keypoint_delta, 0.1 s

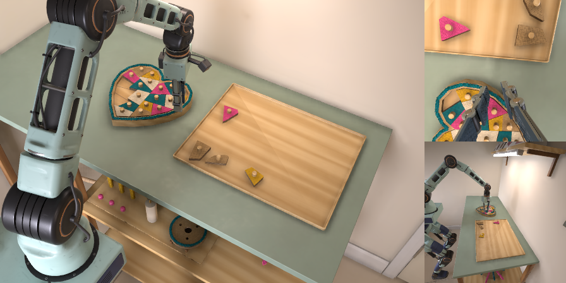R -64 875 918, 0 100 1, -16 1 -99, 26. Base. Camera 974, 3 75 66, 100 -4 0

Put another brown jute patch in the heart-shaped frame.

R524500458484501497513499496 B500500500
